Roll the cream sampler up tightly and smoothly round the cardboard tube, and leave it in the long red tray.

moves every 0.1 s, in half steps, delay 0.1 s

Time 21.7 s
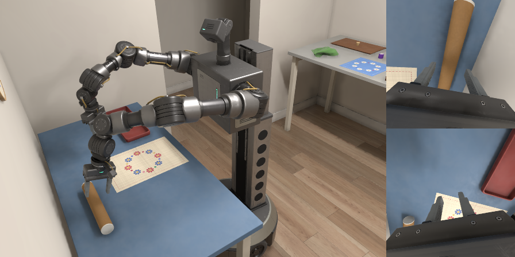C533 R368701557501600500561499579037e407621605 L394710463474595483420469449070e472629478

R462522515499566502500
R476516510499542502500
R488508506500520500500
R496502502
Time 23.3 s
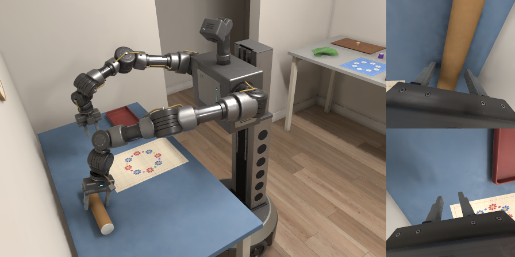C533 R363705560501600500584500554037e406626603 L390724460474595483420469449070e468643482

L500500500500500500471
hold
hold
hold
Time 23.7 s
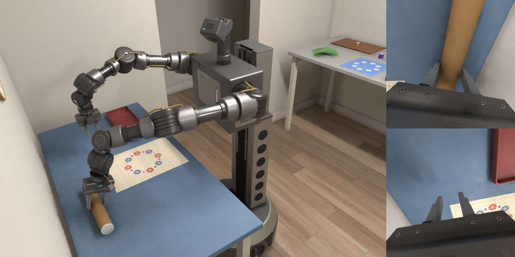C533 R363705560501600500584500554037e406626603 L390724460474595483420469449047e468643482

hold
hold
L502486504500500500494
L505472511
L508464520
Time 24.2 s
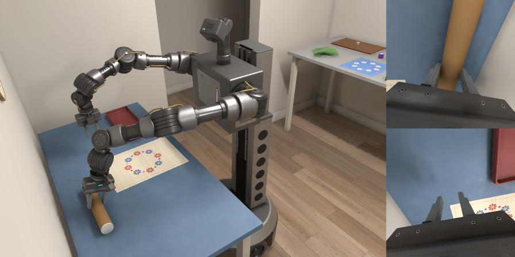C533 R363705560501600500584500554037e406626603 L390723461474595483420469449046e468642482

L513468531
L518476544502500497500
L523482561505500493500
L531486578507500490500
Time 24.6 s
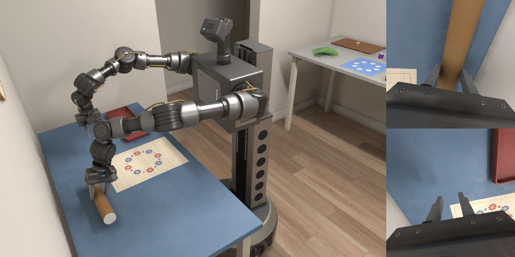C533 R363705560501600500584500554037e406626603 L394717470476596484419471449046e470635479

L535488589508500489500
L538490595508500489500e498476513
L540494596508500489500e495480518
L539498594508500489500e495484518
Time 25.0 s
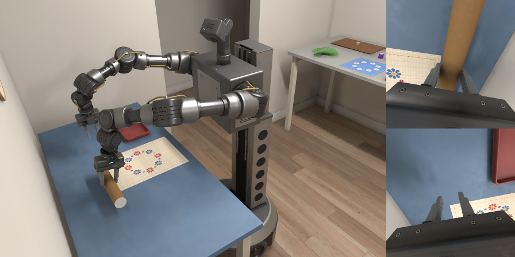C533 R363705560501600500584500554037e407626603 L400715486482598489418479447046e470631480

L536500591508500489500e491494520
L535502593508500489500e487498525
L538508598508500489500e487490532
L540512599508500489500e486488537
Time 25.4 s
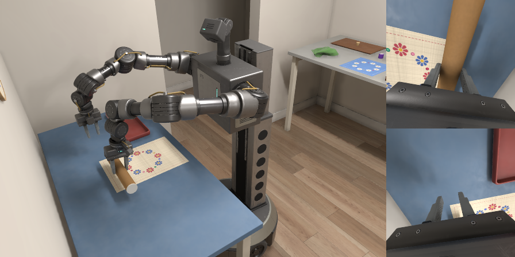C533 R363705560501600500584500554037e407626603 L409715507491599494416489446046e468629486

L538512598508500489500
L536510591507500490500
L531510578506500492500e486500534
L523508558505500493500e491490530
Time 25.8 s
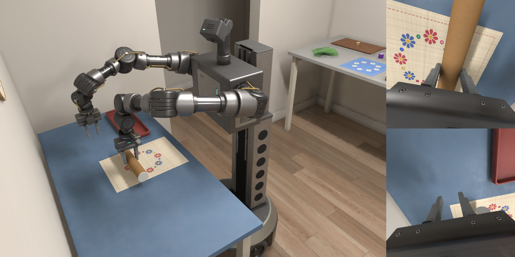C533 R363705560501600500584500554037e407626603 L416718526498600499416497446046e466628493

L516506540503500495500
L508502520
hold
hold
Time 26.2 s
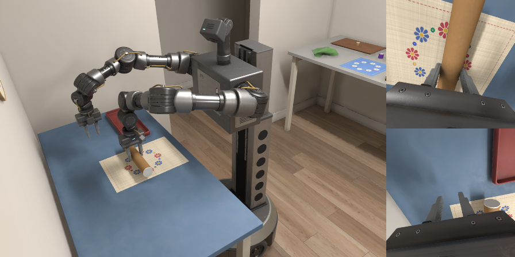C533 R363705560501600500584500554037e407626603 L418719531500600500416500446046e465628496

L500504500
L502510501
L502518501
L500522500
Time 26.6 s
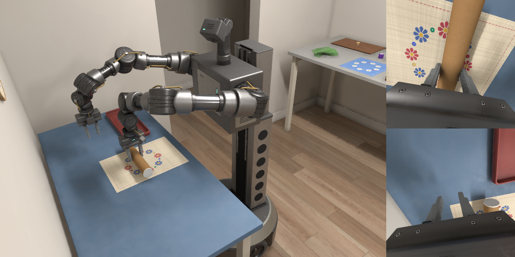C533 R363705560501600500584500554037e407626603 L419721531500600500416500446046e464629496

L500520500
L501514498500500500514
L501508498
hold
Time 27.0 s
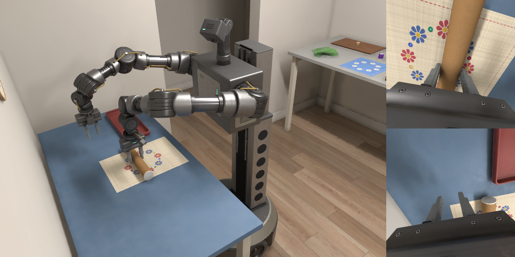C533 R363705560501600500584500554037e407626603 L418724531500600500416500446046e464631496

hold
hold
hold
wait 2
L501484498
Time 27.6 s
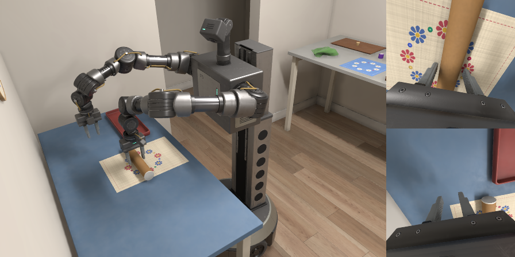C533 R363705560501600500584500554037e407626603 L418724531500600500416500446060e464632496

L502468497
L503454492
R502500497 L505454486500500500476
R506508487 L498466472
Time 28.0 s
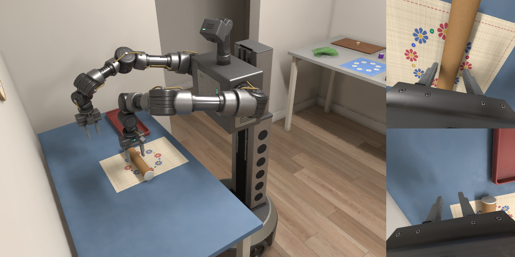C533 R363705560501600500584500554037e407626603 L419719530500600500416500446060e465628495

R511516478 L492484455
R514524466 L478496433
R518528457 L467498415
R523532450 L462498405e504502488
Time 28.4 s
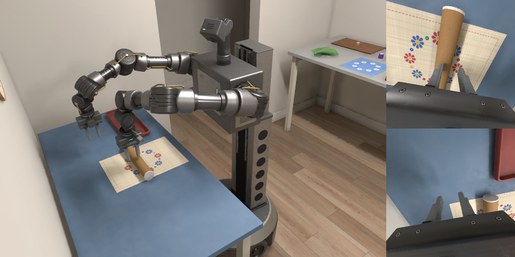C533 R365709555501600500584500554037e408629598 L416714519500600500416500446036e468625490

R524536448 L462500407e501502496
R525538447 L466504417
R526538445 L470514428
R524534448 L473526434
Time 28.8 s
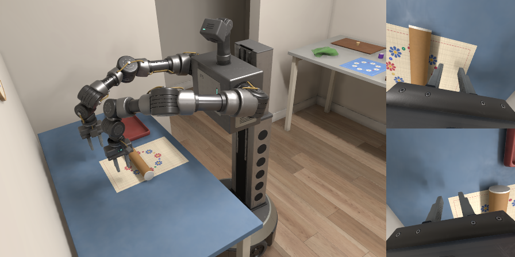C533 R370716544501600500584499554037e412636588 L408715501500600500416500446036e467628489

R522530455 L475536441
R516524467 L481534455
R511514478 L487526469
R505506489 L493514485
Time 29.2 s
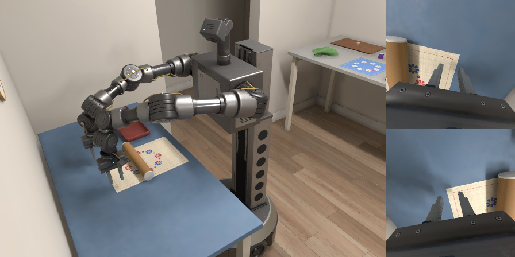C533 R374722535501600500584499554037e417641580 L404721490500600500416501446036e465635491

hold
L500500500
hold
hold
R500516500 L500514500
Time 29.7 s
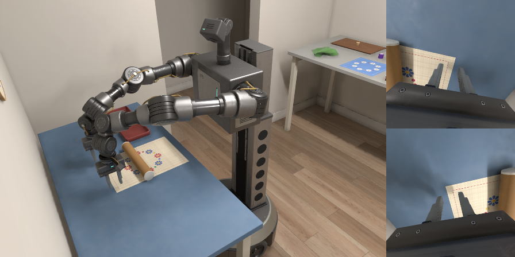C533 R374722535501600500584500554037e418642579 L403722489500600500416500446036e465635491

R500530500 L500530500
R500534500 L500534500
R500526500 L502526501
R503514502 L503514502e500516497
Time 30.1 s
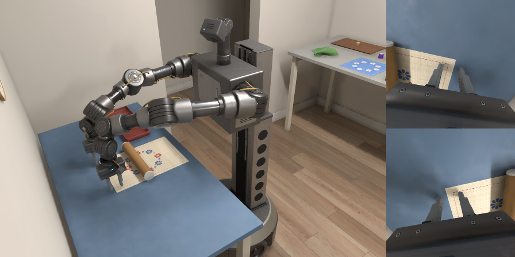C533 R374728535501600500584499554037e418646579 L403728489500600500416500446036e464639491

R507504505499500502487 L508504503500500500488
R510500507 L511500505
R510500507500500500475 L510500507500500500476
R511502508 L511500508
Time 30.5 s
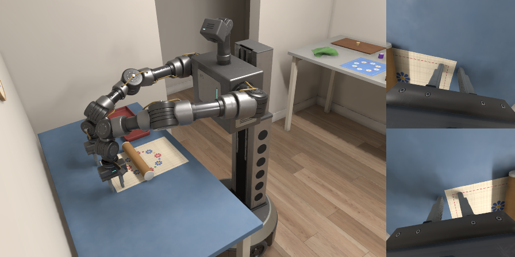C533 R376729536500600500584500554021e415644583 L405729490500600500416500446020e465640489

R511500508500500500493 L513500506500500500493
R510500507500500500494 L511500505500500500494
R505500503500500500495 L505500503500500500495
hold
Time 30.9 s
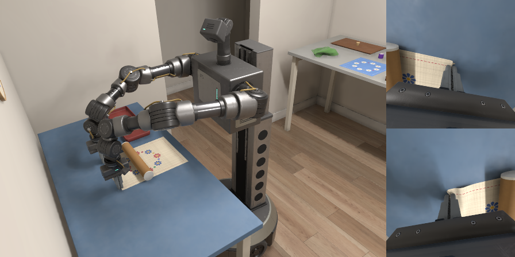C533 R378729537500600500584500554002e413643586 L407729491500600500416500446001e466639487

hold
L502500501
hold
hold
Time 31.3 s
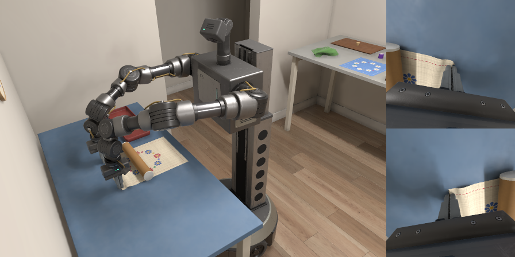C533 R378729537500600500584500554002e413643586 L407729491500600500416500446001e466639487

hold
R502488501 L502488501
R505472503 L503472502
R508450506499500502500 L508450506499500502500
R516436509498500503500 L515436510498500503500
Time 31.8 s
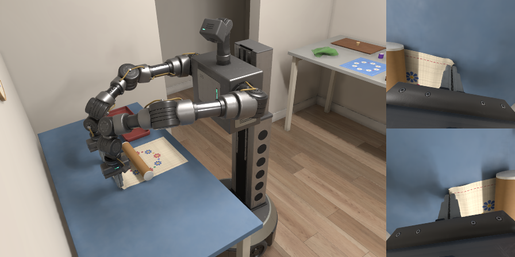C533 R378725537500600500584500554002e412641587 L407725492500600500416500446001e467637486

R525424517494500508500e478426558 L527424517494500508500
R539420525492500511500e477414582 L537422524491500513500
R553424535488500516500e476418596 L552424534488500516500
R566434542487500518500e480440594 L563434542487500518500e548436463
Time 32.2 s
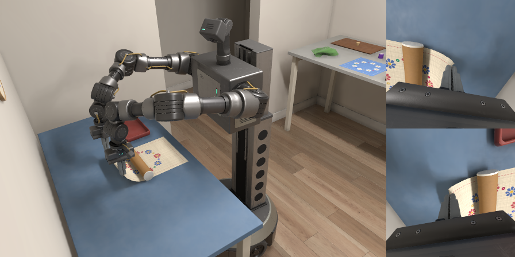C533 R385708542491599494584511554002e407623603 L415708496491599494416489446001e475622477

R573456549487500518500e483456586 L573454549489500519500e545434478
R578476553486500520500e495452570 L579476551489500519500e536442491
R577498550486500520500e501462547 L577498550487500518500
R573514546489498519500 L571514545486500520500
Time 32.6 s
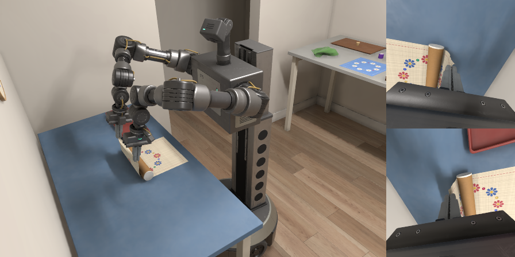C533 R401702552476596484581528551002e406614618 L430702506477596485419472448001e482611474

R560528540490498517500 L558528539487500518500
R547536531488500516500 L546536532488500516500
R534540521490500515500 L534540524490500515500e469502547
R526540516492500514500 L526540516490500515500e468496559
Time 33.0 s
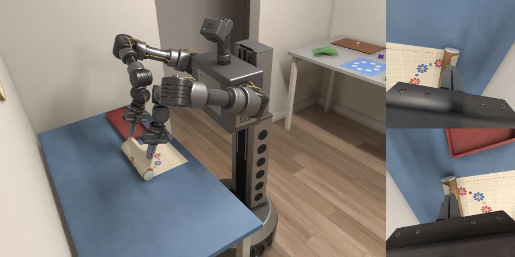C533 R410707558466591478577541549002e405615619 L439707513466591478423460450001e479611478

R516532512495500511500 L517532510493500510500e475500546
R510524507497500505540 L510524507497500505540e483506525
R504514501499500502540 L504514501500500500540e493508507
R502506501500500500540 L501506498500500500540e497504500
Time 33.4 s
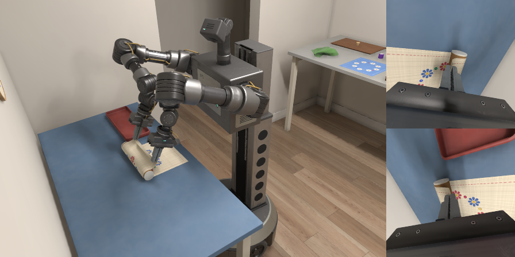C533 R413713560461588474574547548006e405619614 L443714514460588475426453452010e474611487

R500500500500500500540 L500500500500500500540e500504497
R502498501500500500540 L502498501500500500540e500502500
R500500500500500500535 L502498501500500500530
R500500500 L500500500
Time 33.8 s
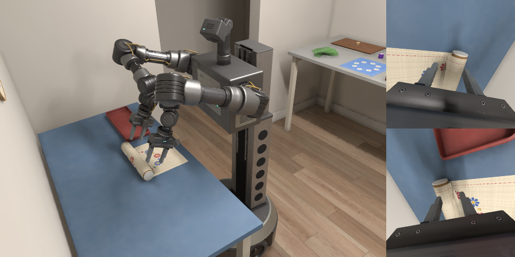C533 R413714560461588474574547548057e405619613 L443714514460588475426453452074e474612487

hold
hold
hold
hold
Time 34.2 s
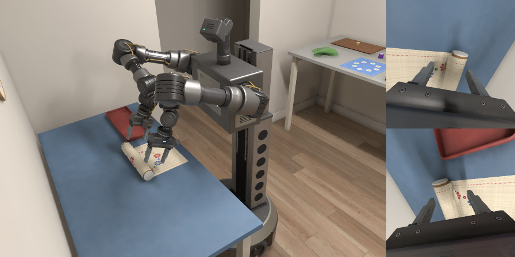C533 R413714560461588474574547548076e405619613 L443714514460588475426453452076e474612487

R498498496502500497500 L497498498502500497500
R494498491506500492500 L492498497506500492500
R489498485510500485500 L482498495509500484500
R482496480514500480500 L473496493512500479500
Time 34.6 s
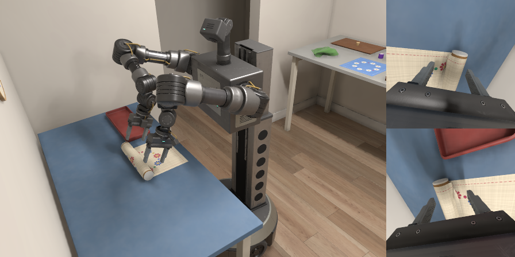C533 R412713558465591478577541549076e404619615 L441714514466591477423459451076e476613483

R482494480512500479500 L473496493514500480500
R487496481511500481500 L477498494513500482500
R491506479511500481500 L480506498513500482500
R492518477512500479500 L476516503514500480500
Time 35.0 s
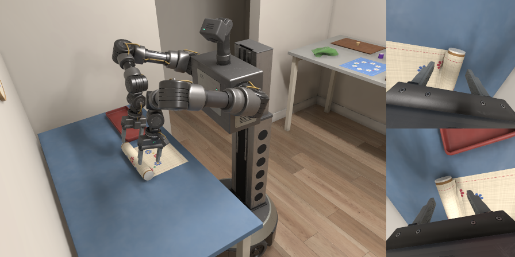C533 R409713554479597486581525552076e404621615 L436713513479597486419475448076e478615478

R492528477515500479500 L474528502515500479500
R492534480516500477500 L476532503516500477500
R494532484515500479500 L483532503515500479500
R500528490511500481480 L490528503514500480480
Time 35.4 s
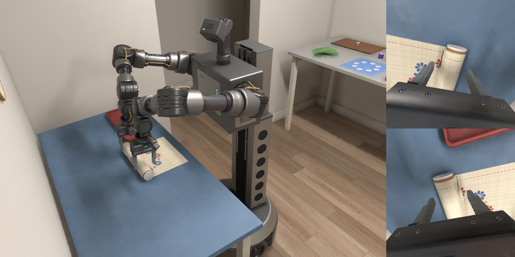C533 R408719550495600497584506554076e404626608 L431719513494600497416493446076e475622478

R501520496506500487500e504514481 L496520502
R500514500503500495500e502506490 L500512500502500497500
R500506500e502502494 L500508500
R503504500e500500500 L500504500500500500500
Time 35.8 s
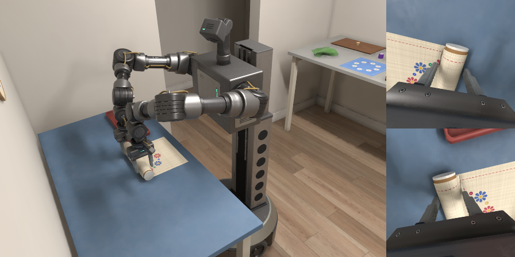C533 R408723549500600500584499554056e405628605 L431723514500600500416500446056e473625478

L500502500
hold
hold
R500500500500500500487 L500500500500500500487
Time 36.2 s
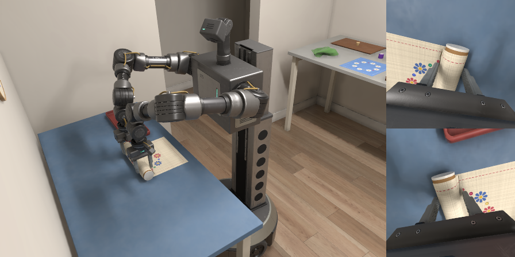C533 R408723549500600500584500554056e405628605 L431723514500600500416500446056e473626478

hold
hold
hold
hold
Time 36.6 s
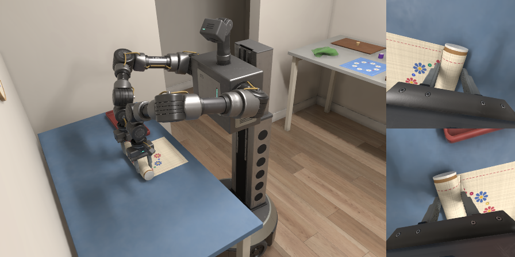C533 R408723549500600500584500554049e405628605 L431723513500600500416500446049e473626478

hold
R497498498495500507493 L498498499495500507493
R491494496488500516504 L492494494488500516504e504480505
R484492491483500527500 L484492491484500526500e503480507
R479494488482500529500 L479492488482500529500
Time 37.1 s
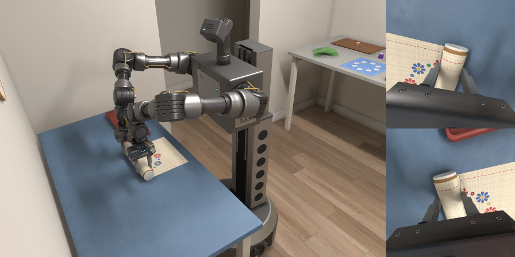C533 R406723548493600495584509554049e404627607 L429723513492600495416491446049e474623479

R475496483482500529500 L477496484480500528500
R471500479480500528500 L472500480480500528500
R468500480479500529500 L468502480479500529500
R468502480479500529500 L468502480481500531500
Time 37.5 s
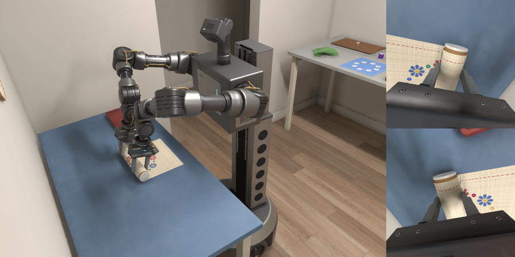C533 R402722546475596484580529552049e404627608 L425722510475595484420470448049e473622480

R472500480482500529500 L471502479482500529500
R474502482482500529500 L474502482480500528500
R477502484482500529500 L477502484480500528500
R481504489480500528500e502516487 L482502487480500528500e480512535
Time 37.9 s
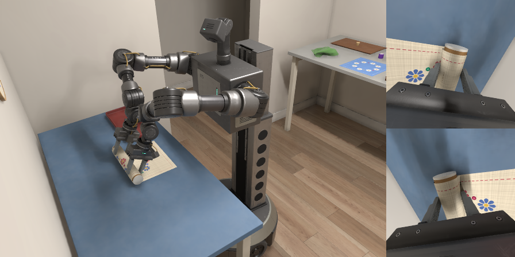C533 R396722542456586472572552546049e404630608 L419723506456585472428448454049e471624484

R487502494484500523500 L489502492484500523500e483510532
L495500497e489504522
hold
L498500499500500500500
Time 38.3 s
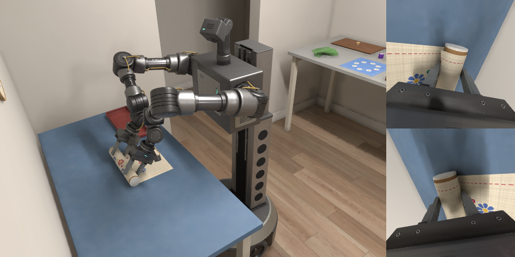C533 R393723540444574463563567540049e404633606 L416723504444574464437433460049e468626490

hold
L500500500
hold
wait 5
R500500500500500500510 L501500498500500500510
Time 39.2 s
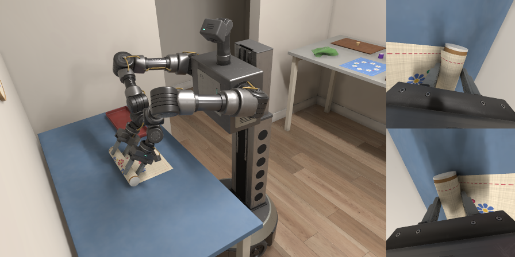C533 R393723540444575464563567540049e404632606 L416723504444575464437433460049e468626489

hold
R502500501 L502500501
R507502505507500490500 L507498505506500492500
R511498508513500482500 L511500508513500482500
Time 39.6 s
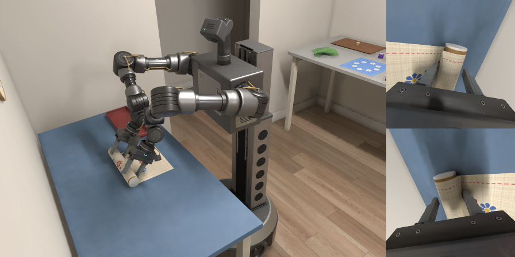C533 R393722540444575464563567540058e404632606 L416722504444575464437433460058e468626489

R515494510517500475493 L516494509517500475492
R521490512520500472500 L521488512518500471500
R524488515520500468500 L520474514520500468500
R525492517521500466500 L516466512521500466474
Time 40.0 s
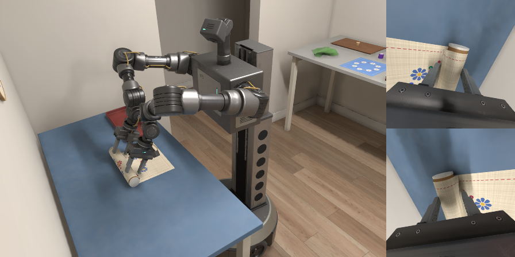C533 R397720543461588475574547548052e404627608 L420719507461588474425453452050e472621483

R525492517521500466500 L503464500523500467500
R527492517521500466500 L491472489523500467500
R526494518523500467500 L470490476523500467500e497506500
R527496517523500467500 L458508470520500468500
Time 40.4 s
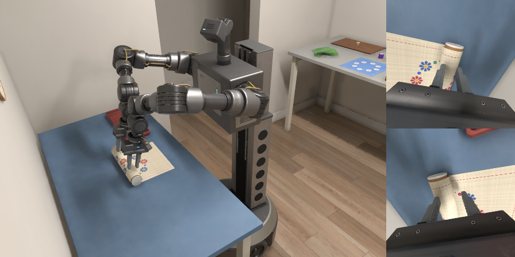C533 R402718546482598489582521553052e405625609 L418714505483598489418480447025e475619480

R529496518519500469500e506494487 L471518482518500471500
R532496520516500474500 L500520500517500475500
R533500523510500485500 L521514515510500485500
R534500521 L531506519
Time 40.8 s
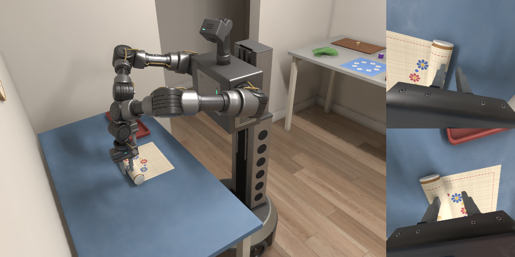C533 R409717550499600499584501554052e405624607 L416717504500600500416500446025e471624483

R529494518501500498500 L537506524
R522484511500500500474 L542506527
R508480486 L545508527
R492480463 L545508527
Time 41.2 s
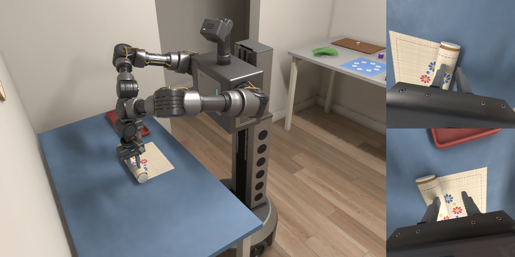C533 R413715551500600500584501554041e406623608 L424717509500600500416500446025e473623480

R474486443 L544506528
R466496437 L544504528e509490491
R476508451 L545504529
R492518470 L545506529
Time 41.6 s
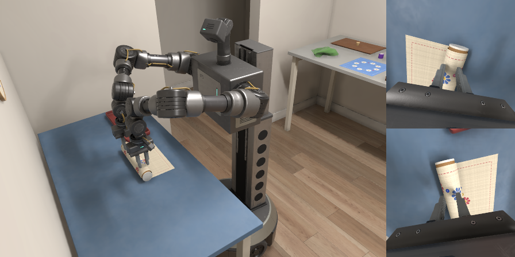C533 R408713541500600500584500554026e409623600 L432717514500600500416499446025e475621478

R506524492 L545506529
R514522505 L544506528
R521512515 L541506529
R529504521 L536504525
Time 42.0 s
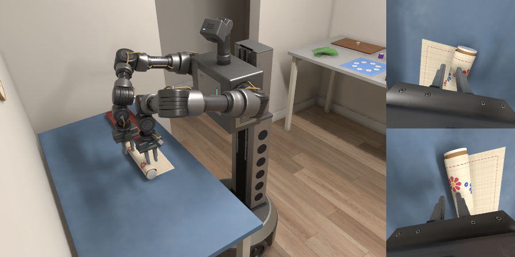C533 R410717540500600500584500554026e409626598 L442717520500600500416500446025e476621477

R539504525e493494517 L531492519
R542506527e493494517 L521482512
R542506530e493496517 L502478501
R544508531 L483480490
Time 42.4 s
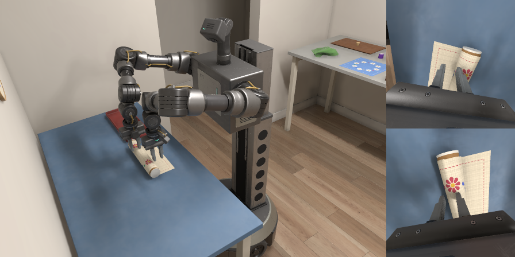C533 R419717545500600500584500554026e408624601 L446715523500600500416500446025e477619477

R542508530 L466486479
R542504527 L460496474
R545502529501500498500 L469508478
R546504532 L484518488
